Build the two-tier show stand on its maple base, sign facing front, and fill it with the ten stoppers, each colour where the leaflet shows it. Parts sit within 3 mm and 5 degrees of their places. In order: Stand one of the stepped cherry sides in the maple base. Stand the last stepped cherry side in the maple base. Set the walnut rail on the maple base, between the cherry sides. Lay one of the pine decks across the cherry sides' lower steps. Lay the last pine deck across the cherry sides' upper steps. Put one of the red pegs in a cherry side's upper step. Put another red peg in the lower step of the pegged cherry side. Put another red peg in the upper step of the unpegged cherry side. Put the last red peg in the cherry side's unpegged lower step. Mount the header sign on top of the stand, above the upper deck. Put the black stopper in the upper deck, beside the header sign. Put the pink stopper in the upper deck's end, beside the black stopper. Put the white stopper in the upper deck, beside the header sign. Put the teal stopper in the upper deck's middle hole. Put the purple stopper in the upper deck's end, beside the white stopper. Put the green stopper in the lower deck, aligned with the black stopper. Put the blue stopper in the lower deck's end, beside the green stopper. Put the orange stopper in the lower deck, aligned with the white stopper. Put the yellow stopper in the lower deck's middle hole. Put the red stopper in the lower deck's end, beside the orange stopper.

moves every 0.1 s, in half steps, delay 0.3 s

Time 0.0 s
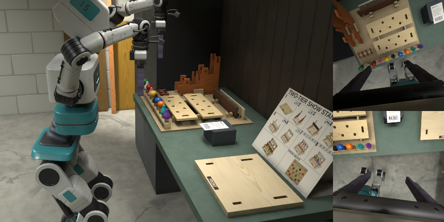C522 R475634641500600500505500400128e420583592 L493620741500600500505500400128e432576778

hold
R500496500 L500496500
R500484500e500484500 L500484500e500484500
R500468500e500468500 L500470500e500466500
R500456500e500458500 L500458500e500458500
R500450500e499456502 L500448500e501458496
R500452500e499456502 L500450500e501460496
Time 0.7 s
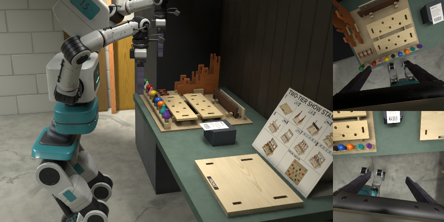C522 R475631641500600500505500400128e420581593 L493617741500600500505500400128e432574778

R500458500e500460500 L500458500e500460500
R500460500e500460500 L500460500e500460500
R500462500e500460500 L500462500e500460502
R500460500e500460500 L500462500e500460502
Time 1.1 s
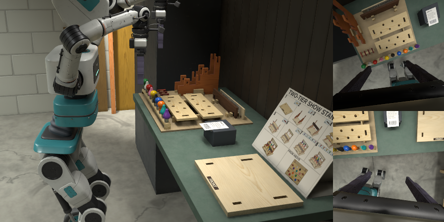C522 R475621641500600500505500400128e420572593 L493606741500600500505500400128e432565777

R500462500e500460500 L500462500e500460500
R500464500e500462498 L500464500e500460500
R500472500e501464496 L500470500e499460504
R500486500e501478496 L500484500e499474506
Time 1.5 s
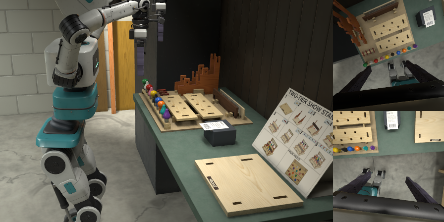C522 R475613641500600500505500400128e420562593 L493599741500600500505500400128e432556777

hold
hold
hold
hold
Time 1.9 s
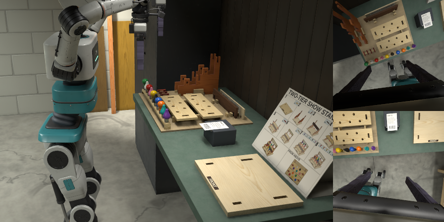C522 R475607641500600500505500400128e420555592 L493592741500600500505500400128e432548778

R475498489 L506506507500510502460
R452498479 L511516514499520506460e526522514
R436500472 L513522520500528508460e534528515
R429500469 L518526524502534508460
R427500468 L518526524502536510460
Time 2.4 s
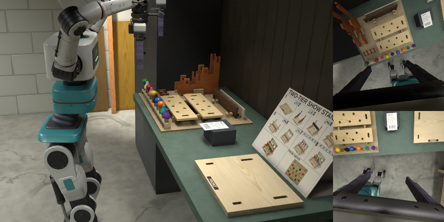C522 R473607641500600500505500400128e419556591 L494593742499600500502500400128e432549778

R425498468 L518526524502536510460
R424498467 L519528526504534507471
R424500467 L519528526504534507500
R425500468 L519526526504536509500
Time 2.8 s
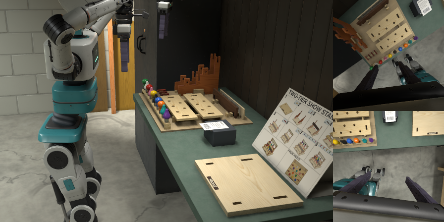C522 R460607635501600500505500400128e408562581 L497598746494600501481500402076e440555780

R427498468e459540475 L521526526506536509500e522516487
R436498472e438520490 L521528528506534507500e518514488
R447498477e427502505 L521526528506536507500
R469498489e452496507 L519526528508536506500
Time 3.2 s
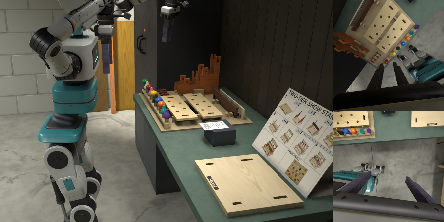C522 R441607627502600500505500400128e399573573 L501605753487599507452499412036e446560779

Re483494506 L521526528507534504500
L523528527507536504500
L523528529507536504500
L523526527509536504500
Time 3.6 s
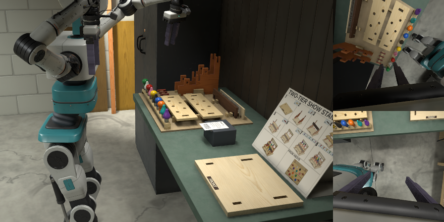C522 R430607622501600500505500400128e387576572 L506610759484598515430500429036e450564777

L523526527509534504500
L523526527509534504500
L523526529509536502500
R500500500 L523526529509536502500e500502508
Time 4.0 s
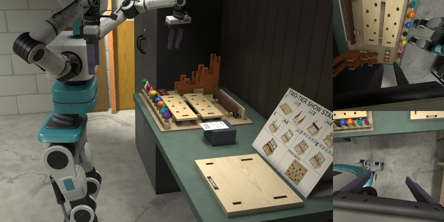C522 R430607622500600500505500400128e386575572 L511617765486596525413500451036e452567777

L525526527511536502500
L524524525510536500500
L525526527508534500500
L525526527508534500500
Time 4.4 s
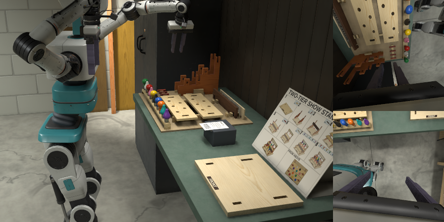C522 R430607622500600500505500400128e386575572 L516623772491593534403499476036e454570778

L527526527510536500500
L526524525510536498500e491498523
L524526525510536498500
L526526525509536496500e493514539
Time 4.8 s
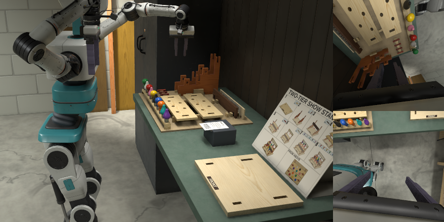C522 R430607622500600500505500400128e386575572 L522629778501591542400500503036e453571782

L527526527507534496500e494520543
L527526527507534496500
L528526524509536496500
L526526523509536496500e488524544
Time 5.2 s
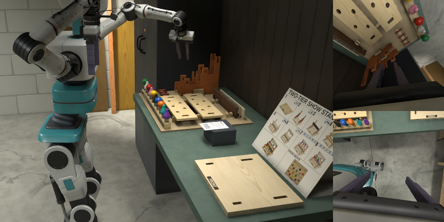C522 R430607622500600500505500400128e386575572 L527634783515587547405500531036e452572788

L526526523507536494500e487528548
L528526522506534492500
L527524520506534492500
L527524520506536492500
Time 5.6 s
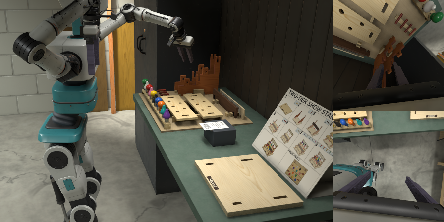C522 R430607622500600500505500400128e386575572 L533640789530583547417499556036e449576797

L528526522504536493500
L525526521504536493500
L525526519504536493500e476542547
L525526519504536491500
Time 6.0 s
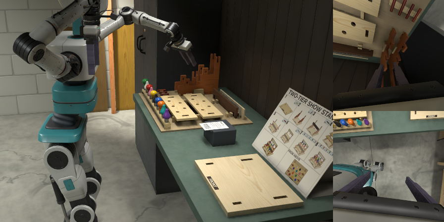C522 R430607622500600500505500400128e386575573 L540646794547579540435500576036e445581806

L525524519504534491500
L522520515502528491500
L517514510501520494500
L508508506501512496500
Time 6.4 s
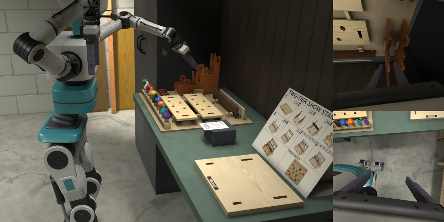C522 R430607622500600500505500400128e386575572 L545651797559575530455500590036e440589816

hold
L500500500500500500500
hold
hold
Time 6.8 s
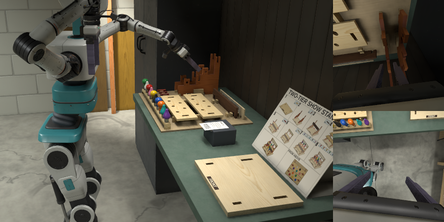C522 R430607622500600500505500400128e386575572 L549655801568571518474500597036e437593820

L500500498e501514504
Le502530508
Le498536511
Le500536508
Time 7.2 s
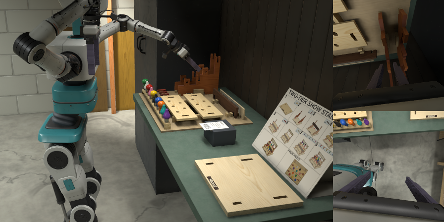C522 R430607622500600500505500400128e386575573 L549655801568571518474500597036e437593820

Le501536506
Le499538506
Le501536504
Le502532501
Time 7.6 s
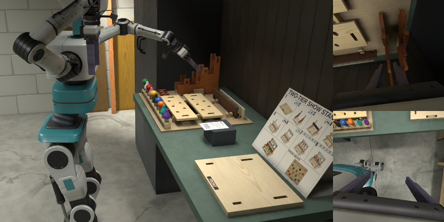C522 R430607622500600500505500400128e386575572 L549655800568571518474500597036e437600822

L500500502
hold
hold
hold
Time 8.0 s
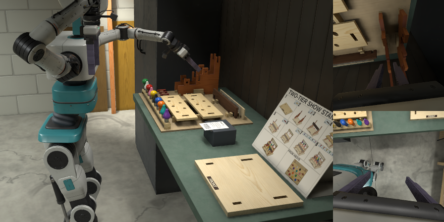C522 R430607622500600500505500400128e386575572 L549655800568571518474500597036e437608823

L517520504
L537538508
L545548510
L548548511500500500500
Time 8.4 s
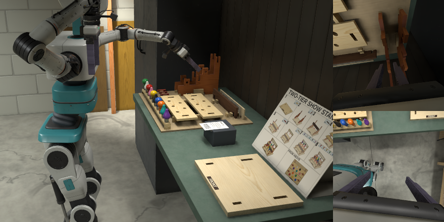C522 R430607622500600500505500400128e386575573 L549655801568571518474500597036e437608823

L544546510
L537540508
L522524505
hold
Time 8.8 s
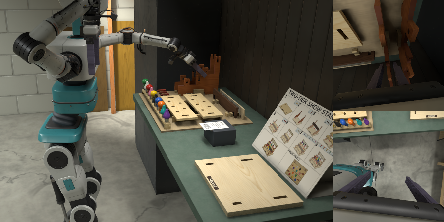C522 R430607622500600500505500400128e386575573 L559666803567572518474500597036e443612818

hold
hold
L500500500500500500464
hold
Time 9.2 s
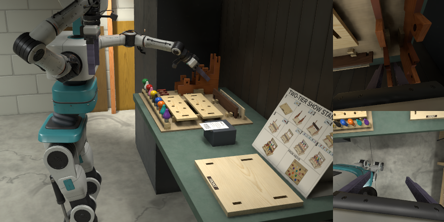C522 R430607622500600500505500400128e386575573 L563670804568571518474500597036e446615815

hold
hold
hold
hold
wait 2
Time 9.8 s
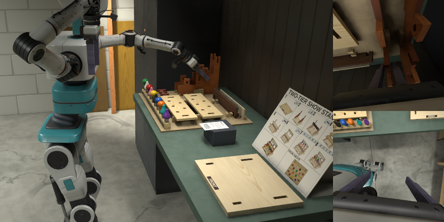C522 R430607622500600500505500400128e386575573 L563670804568571518474500597019e446615815

L500496500
L500472500
L500442498
L497422488500494500500
L494416477500484500500
L490436459500474500500
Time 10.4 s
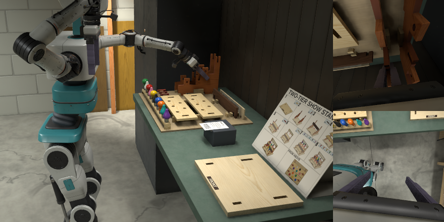C522 R430607622500600500505500400128e386575573 L563668804568571518474500597012e446614815

L488460449502468500500
L487474444502466501500
L485478446502466501500
L487484456502472500500
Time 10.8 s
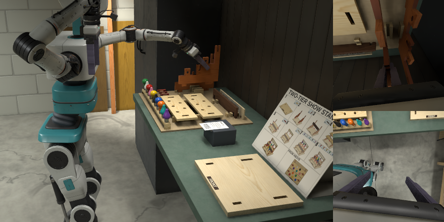C522 R430607622500600500505500400128e386575573 L562652799565572526463500593012e449607812

L490486467500480500500
L494492483500490500500
L499496494500496500500
hold
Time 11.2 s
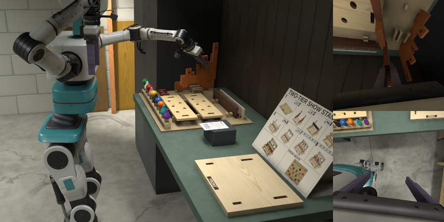C522 R430607622500600500505500400128e386575573 L559647788556571542441498581012e457604800

hold
hold
L498500500 B499500495
B496500487
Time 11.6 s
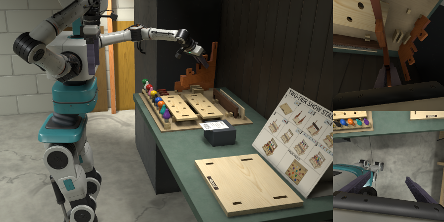C522 R430607622500600500505500400128e386575573 L558646786554571545437499578012e459603796

B494500477
L499496496 B491500468
R498500499 L501498496 B489500459
B487501451
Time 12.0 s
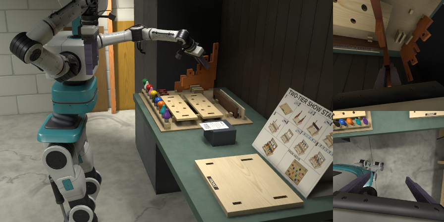C522 R429607621500600500503500400128e383575572 L559647783555571544439499579012e460603795

B485501444
L498498499 B483501438
R498500499 L498498499500502500500 B482501433
L500498498 B481501429
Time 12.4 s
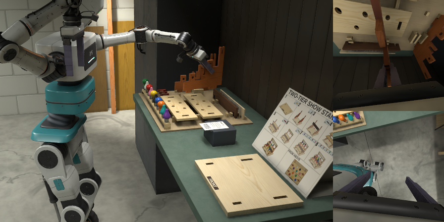C522 R411607615500600500488500401128e363575573 L564647756560571535451498587012e467603784

B480501425
L500498498 B479502422
B479502421
B479502422
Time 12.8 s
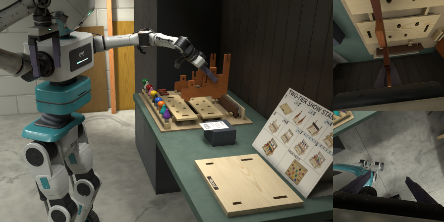C522 R384607611500600500468500405128e329576580 L563647716567572521471498596012e474603766

B480501423
B480501425
B481501428
B482502433
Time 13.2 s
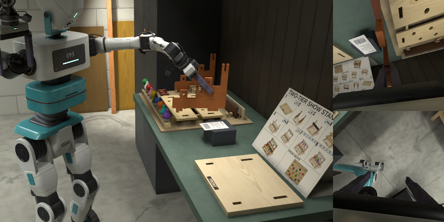C522 R353607614500600500446500416128e293576597 L552646672570571505495498600012e478603742

B484501439
L500500502 B485501445
L500500502 B487501452
B490500460
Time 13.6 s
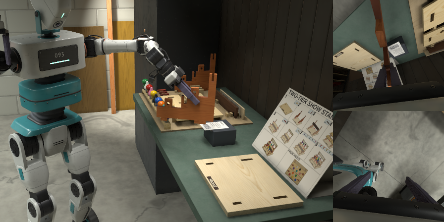C522 R329607621500600500430500428128e263576620 L536646639569571491515498599012e477603719

B492500469
L502500500 B494500478
R502500500 B496500487
L501498504 B500500495
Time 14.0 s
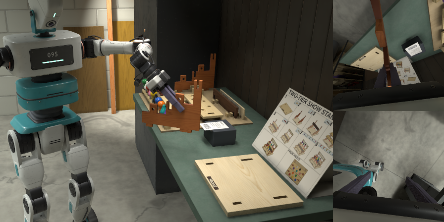C522 R311607631500600499420500441128e247576639 L518646615567571480531498595012e473603705

R502500500 B505500501
B513500503
L501502498 B521500504
B528500505
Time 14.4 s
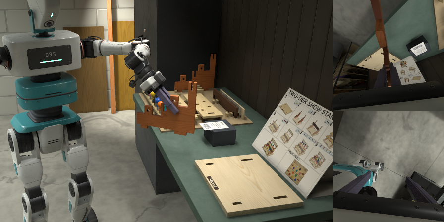C522 R307607634500600499418500443128e243575645 L514646611566571477534498594012e472603701

B535500506
L500500500500498500500 B542500507
B548501509
B554501510
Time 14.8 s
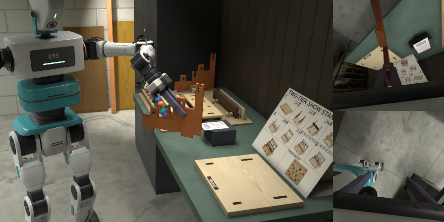C522 R315607624500600499418500442128e248575637 L522646605567571478533499594012e477603696

B558501511
B562500512
B565500512
B567501512
